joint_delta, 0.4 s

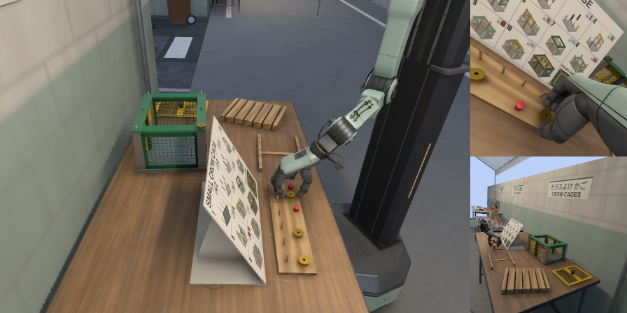R joints -29 -2 93 -32 -72 62, 519 133 31, 0 0 -100, 88 -48 0, 41, tips 19 26 148, 31 85 150, 8 86 150, -13 48 80. Torso joints 744. Base. Camera 1057 838 737, -35 -76 -55, -91 41 3

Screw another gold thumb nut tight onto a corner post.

R500500500500500500488t500506500i500493500m500492500r500500499 B500500500
